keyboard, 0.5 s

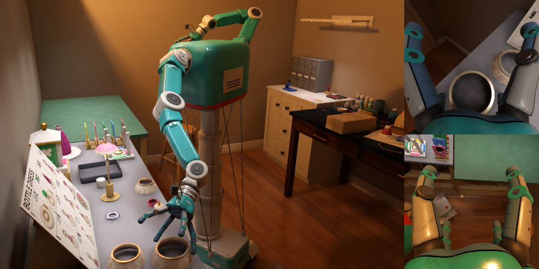R -100 200 1989, -67 73 -12, 20 34 92, 126, tips 0 -73 123, 72 0 123, 0 72 123, -72 0 123. L -88 576 752, -37 53 -76, -80 -60 -3, 126, tips 0 87 114, 86 0 114, 0 -86 114, -86 0 114. Base. Camera 664, 0 34 94, 100 -1 0

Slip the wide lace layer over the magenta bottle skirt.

L> f6 s1 middle 0 3 2 ring 3 0 2
